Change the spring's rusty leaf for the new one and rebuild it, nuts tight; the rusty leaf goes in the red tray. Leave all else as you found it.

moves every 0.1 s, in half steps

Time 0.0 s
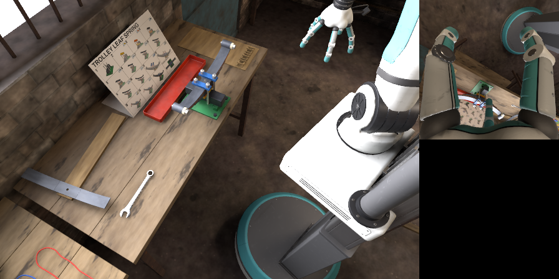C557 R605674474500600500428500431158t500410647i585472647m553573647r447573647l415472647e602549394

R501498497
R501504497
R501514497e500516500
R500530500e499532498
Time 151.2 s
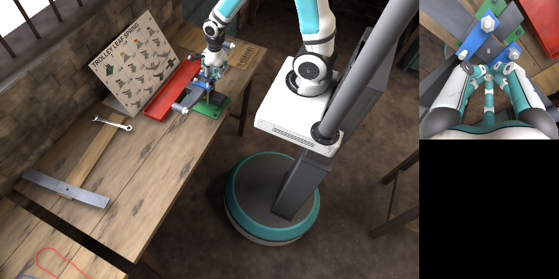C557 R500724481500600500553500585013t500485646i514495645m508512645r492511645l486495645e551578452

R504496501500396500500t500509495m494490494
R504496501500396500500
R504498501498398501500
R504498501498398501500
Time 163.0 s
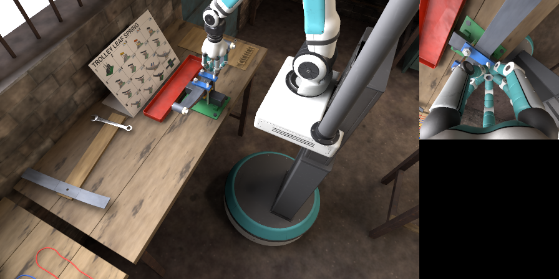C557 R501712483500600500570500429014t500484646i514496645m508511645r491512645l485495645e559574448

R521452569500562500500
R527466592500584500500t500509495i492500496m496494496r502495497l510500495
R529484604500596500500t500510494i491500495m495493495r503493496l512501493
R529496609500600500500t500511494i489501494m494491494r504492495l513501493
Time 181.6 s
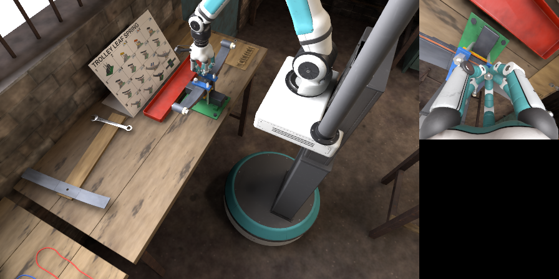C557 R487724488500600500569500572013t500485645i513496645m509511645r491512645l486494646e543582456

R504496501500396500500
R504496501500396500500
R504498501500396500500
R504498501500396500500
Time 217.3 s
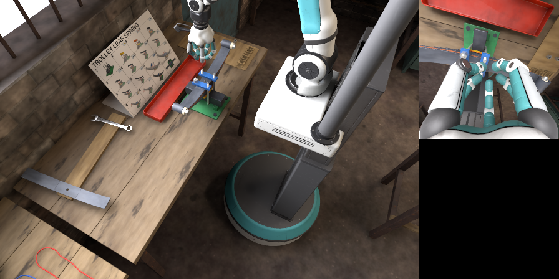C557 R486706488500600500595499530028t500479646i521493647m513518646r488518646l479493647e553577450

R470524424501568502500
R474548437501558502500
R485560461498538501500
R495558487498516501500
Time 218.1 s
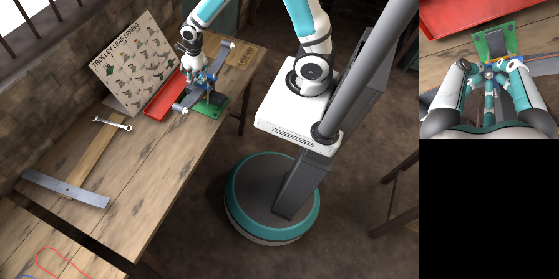C557 R480723475500600500599500487028t500479646i521493647m513518646r488518646l479493647e540582450

hold
hold
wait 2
R503500503
hold
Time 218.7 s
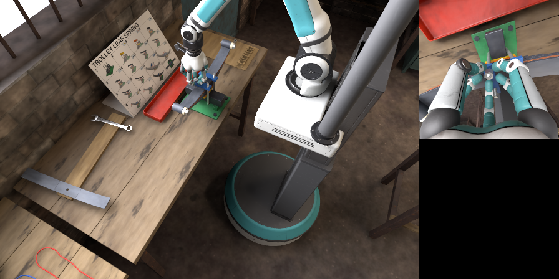C557 R480724475500600500599500487028t500479646i521493647m513518646r488518646l479493647e540582451

hold
R504498501500498500500i499500500l501500500
Rt500504500i496501500m498498500r502497500l504501500
R503498501500496500500t500505500i495502500m498497500r502496500l505502500
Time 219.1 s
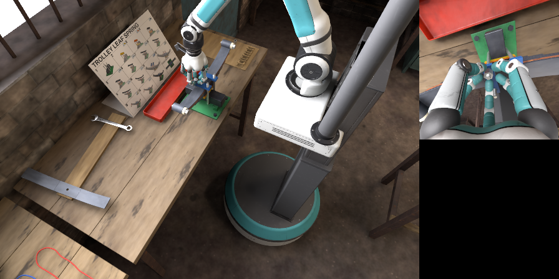C557 R480724475500600500599500488025t500480646i520493647m512517646r488517646l481494647e540582451

Ri495502500m498497500r502496500l505502500
R503498501500498500500t500504500i495502500m498497500r503496500l505502500
R504498501500496500500m497497500l501500499
Rt500501499i498500499m500500499r501499499l503501498
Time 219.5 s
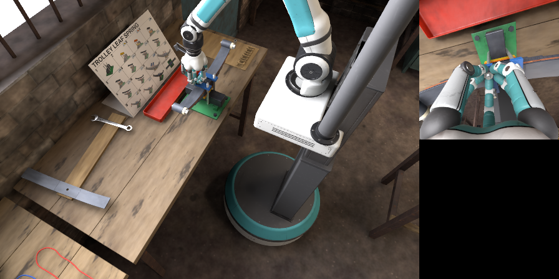C557 R480724475500600500600500491017t500484647i515495647m510514646r491513647l483494647e540582451

R504498501500490500500t500504497i494502496m497496497r503495496l508503495
R503498501500454500500t500507495i491503494m495493495r505492494l512504493
R503498501498416501500t500508496i491503495r505492495l513504494
R504498501498400501500t500509496i490502494m496493496r506492495l513505493
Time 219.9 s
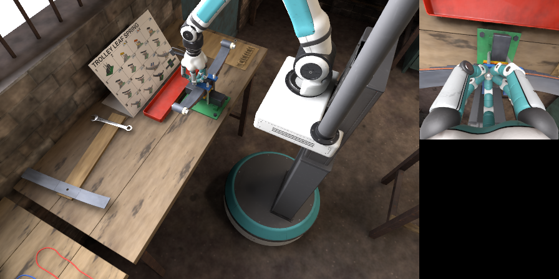C557 R480724475500600500594500533013t500484646i514499645m507512644r490510645l486494646e540582451

R504498501501398502500t500508497i491499496m498494497r507495496l510505495
R503496501501396502500t500508495i488497494m498492496r508496495l509508494
R503496501500396500500t500509495i486496493m498490495r510495495l510509493
R503498503500396500500t500510494i485496492m497489494r510494494l511509493
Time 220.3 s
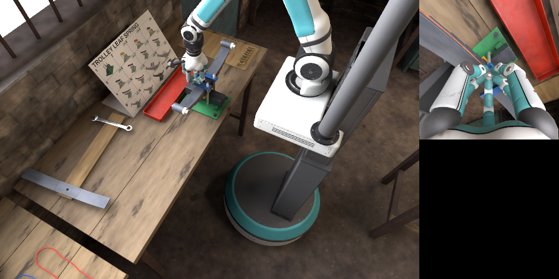C557 R480724475500600500543500590013t500485646i515498646m507512644r491510645l487495646e541582451

R505498502500396500500
R503498501500396500500r508494495l511506494
R503498501500396500500i484497492l510505494
R503498501500396500500
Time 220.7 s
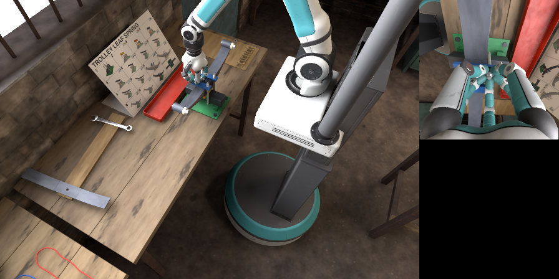C557 R480724475500600500466500594012t500485646i515497646m509511644r493511645l487497646e541582451

R503498501500396500500
R504498501500396500500
R504498501500398500500i484497492l510503494
R504498501500398500500
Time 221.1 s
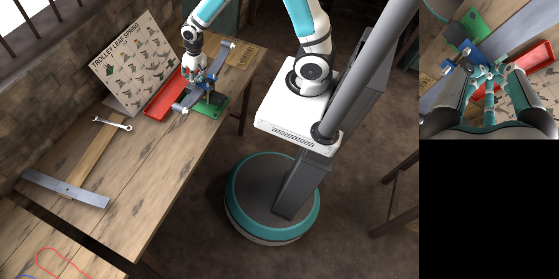C557 R480724475500600500409500542013t500485646i515497646m509511644r493511645l487497645e541582451

R504498501500396500500
R504498501500396500500
R504498501500396500500t501511494m493490493r506494495l510501494
R506498500500396500500
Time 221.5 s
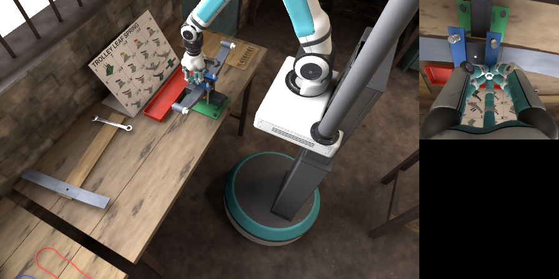C557 R480724475500600500406500465013t500485646i515497646m509511644r493512645l487497645e540582451

R506498500500396500500
R505498502500396500500
R505498502500396500500
R505498502500398500500
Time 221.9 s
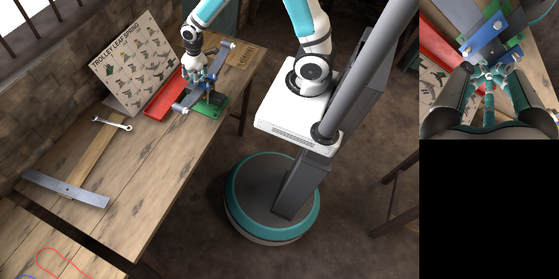C557 R480724475500600499459500409013t500485646i514497646m508512644r493512645l487497645e540582451

R505498502500398500500
R505498502500396500500
R505500502501396502500t501510494i484496492r506495496l511500495
R505500502501402502500
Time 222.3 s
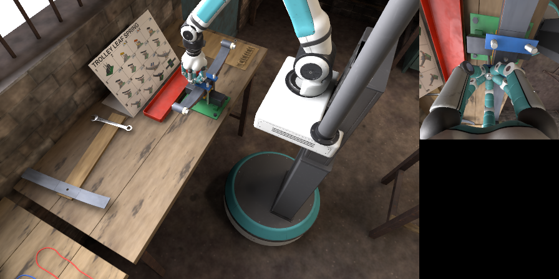C557 R480724474500600500535500406013t500485646i514497645m508511644r492512645l486497646e540582451

R505498502500412500500
R505500502500440500500
R503500503500474500500
hold
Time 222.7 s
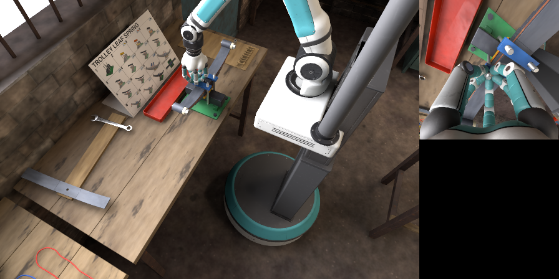C557 R480724474500600500567500425013t500484646i514497645m508511644r492512645l486496646e541582451

hold
R503498501500500500500
hold
hold
hold
R503498501500500500500t501511494i485496493m494489493r505496497l511500495
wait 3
R503500503500502500500t501510494i487501493m495490493r504497497l509500495
R504500505500504500500t500505498i494499497m498496497r502499499l504500498
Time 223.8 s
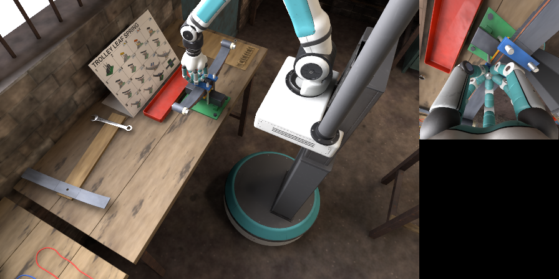C557 R480723474500600500567500425013t500484646i514496646m508511644r492512645l486496646e540582451

R504500505501506502500t500499500i500499500m500500501r500501500l500499500
Ri501499500m501500500l500499500
R505500502500504500500t500499500i501499500m501500500r500500499l500499500
R503500501500510500500t500499500i501499500m501500499r500500499l500499500
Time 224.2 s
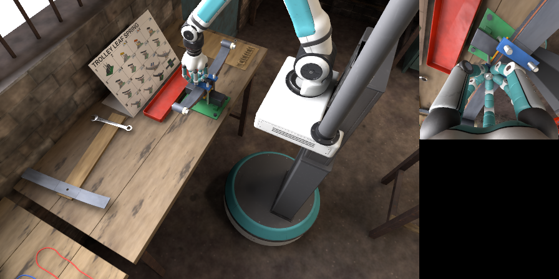C557 R480724475500600500564500423016t500483646i515496646m509512645r491513646l484496647e541582451

R503500501500546500500t500498499i502499500m501501499r499501499l499499499
R504498501500582500500t500495500i506498500m503505500r497504500l495497499
R503498501500598500500i506498500m504506501r495505501l494496499
R503498501500602500500i505498501m504505503r495505502l494497500
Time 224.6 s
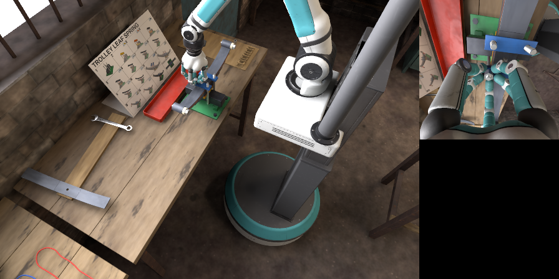C557 R480724475500600500517500401024t500479646i519495646m511516644r489516645l480494646e541582451

R503498501500602500500m502503502r497503501l497499501
R503498501500602500500i501499501r499501501
R502498499500602500500t500499500
R504498499500602500500l501500500
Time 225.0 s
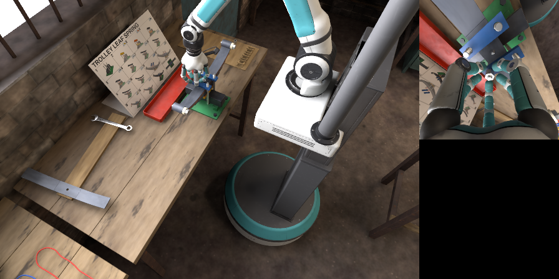C557 R480724475500600500443500418030t500478646i522493647m513519646r486519647l477493647e541582451

R504498501498602501500
R503498501498604501500
R503498501500604500500
R503500501500602500500
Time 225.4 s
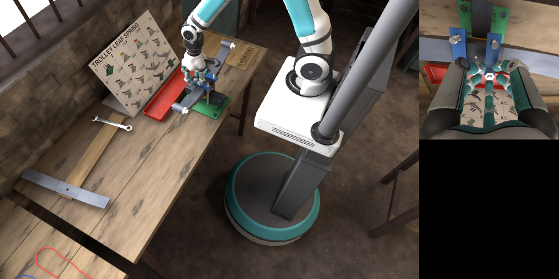C557 R480724475500600500401500483031t500477646i522493647m513519646r486519647l478492647e541582451

R503500501500602500500
R503498501500602500500
R503498501500602500500
R503498501500602500500
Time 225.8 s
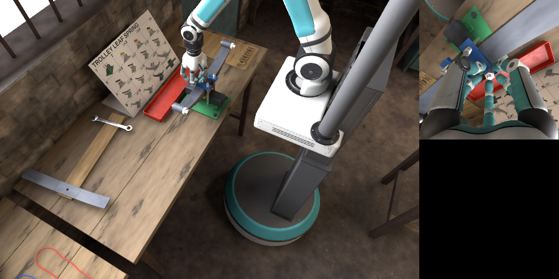C557 R480724475500600500418500557031t500477646i522493647m513519646r486519647l478492647e540582451

R503498501500602500500
R503498501500602500500
R503498501501602502500
R503498501501602502500
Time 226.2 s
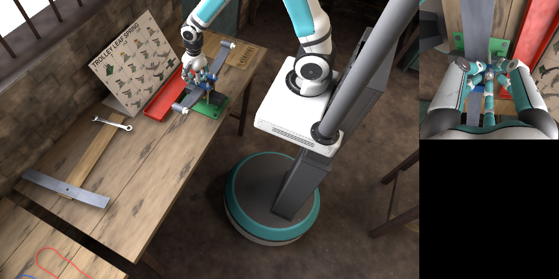C557 R480724475500600500482500598031t500477646i522493647m513519646r486519647l478492647e540582451

R504498501498602501500
R504498501498602501500
R503498501500602500500
R502498499500602500500
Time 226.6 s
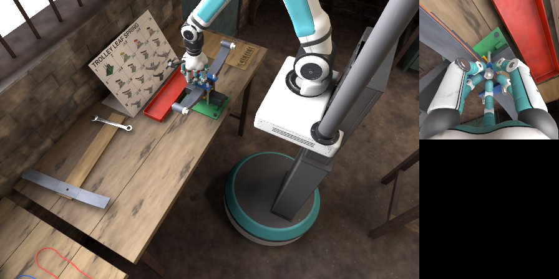C557 R480724475500600500556500583031t500477646i522493647m513519646r486519647l478492647e541582451

R502498499500602500500
R503498501500602500500
R503498501500596500500
R503500501500586500500
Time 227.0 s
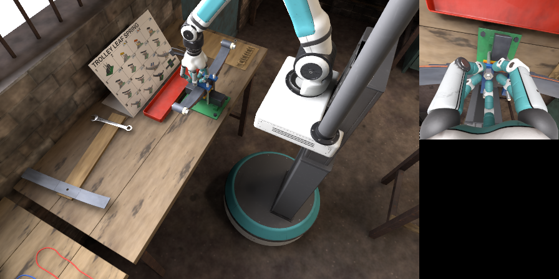C557 R480724475500600500598500521031t500477646i522493647m513519646r486519647l478492647e541582451

R503500501500558500500
R503498501500524500500
hold
hold
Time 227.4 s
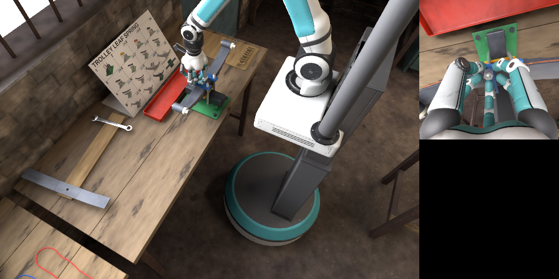C557 R480724475500600500600500494031t500477646i522493647m513519646r486519647l478492647e540582451

Ri499500500
Rt500503500i496501500m498498500r502497500l503501500
R504498501500498500500t500504500i495501500m498497500r503496500l505502500
R504498501500496500500i495502500r503496500
Rt500504501i494502500m498496501r503495500l505502500
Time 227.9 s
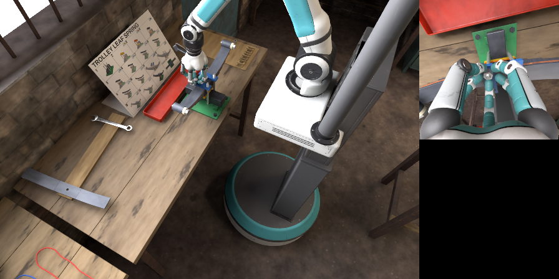C557 R480724475500600500600500496024t500480646i518494647m512517646r488516647l481494647e541582451

R502498499500498500500t500504501m498496501r503496500l505502500
R502498499500496500500t500504500m497496500l501500500
R503500501t500502498i496501497m498497497r503497497l504501497
R503500501501490502500t500504496i491502494m496495495r505494495l509503494
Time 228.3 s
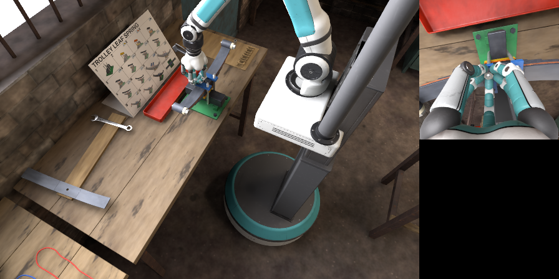C557 R480724475500600500600500498016t500483647i514496647m509512646r491513647l483495647e540582451

R503498501501454502500
R503496501500416500500t500505497i491502495m496495496r505493495l510503495
R503496501500400500500i490502495l510503495
R504496501500398500500t500507497i489503494m496494496r506492495l512503494
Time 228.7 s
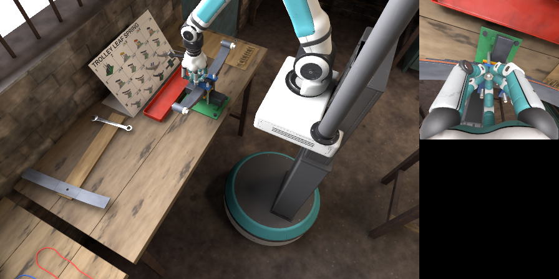C557 R480724475500600500587500549014t500484645i513496646m508511644r491512645l485495646e540582451

R504496501500396500500t500508496i487503493m495493495r507491494l513504493
R504496501500396500500i486503492
R504496501500396500500m494493495
R504496501500396500500r506490494
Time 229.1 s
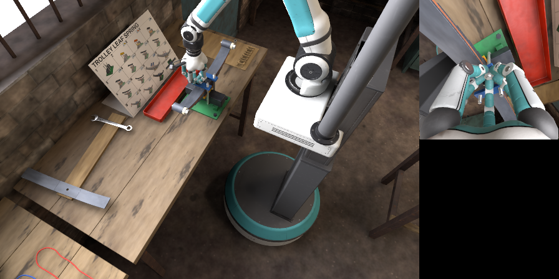C557 R480724475500600500526500597013t500484645i514496646m508511644r492511645l485496646e540582451

R504496501500398500500l513503493
R505496502500398500500
R505496502500396500500
R504498501500396500500
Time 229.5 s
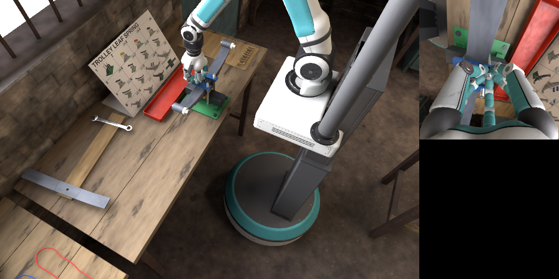C557 R480724475500600500450500587013t500484645i514496646m508511644r492511645l485495646e541582451

R505498502499396498500
R505496502499396498500
R505498502500398500500
R505498502500398500500
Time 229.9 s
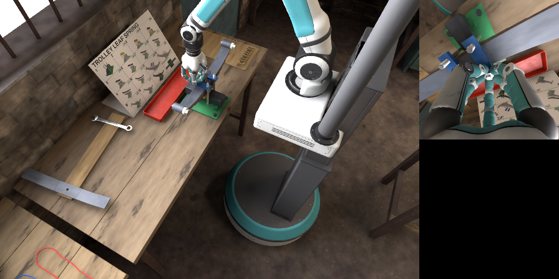C557 R480724475500600500403500525013t500484645i514497646m508511644r492511645l485495646e540582451

R505498502500396500500
R505498502500396500500
R505498502500396500500
R505498502500396500500i485501491m495492495r506490493l513502492
